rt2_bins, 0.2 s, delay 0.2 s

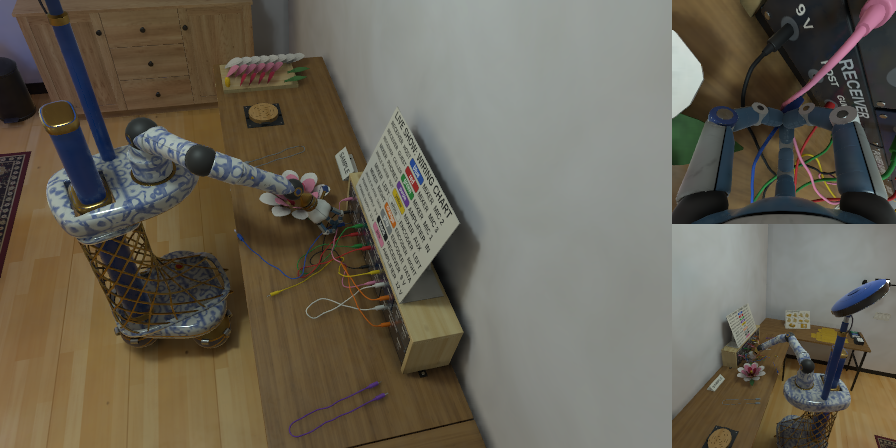R 571 -461 46, 58 -26 -77, -1 -95 31, 1, tips 0 -9 132, 7 3 129, -6 7 133. Base. Camera -141 -1496 1430, 38 56 -74, 86 -52 5

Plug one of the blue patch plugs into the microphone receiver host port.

0 131 128 129 128 128 128 255 128 128 128 128 128 128 128 128 128 128 128 128
